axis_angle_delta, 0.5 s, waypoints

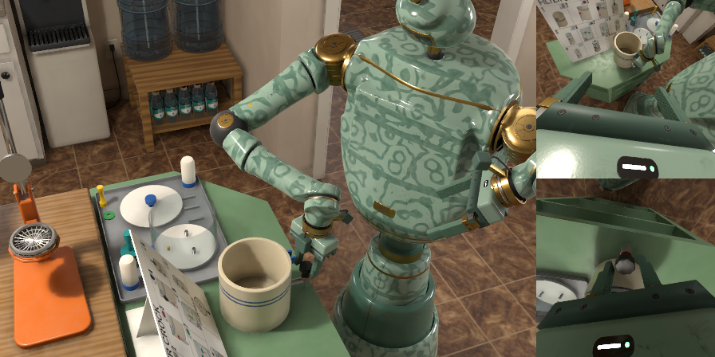R 338 -82 93, 10 -7 -99, 14 99 -6, 43. L 333 201 440, 26 -70 -66, -94 -35 0, 110. Base. Camera 1227 512 1266, -59 -48 -65, -64 77 2

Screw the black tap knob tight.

right position: 0.0 -0.1 0.0; rotation: -0.11 0.07 0.99 59.8
left position: 0.0 0.0 0.0
base: 0.0 0.0 0.0
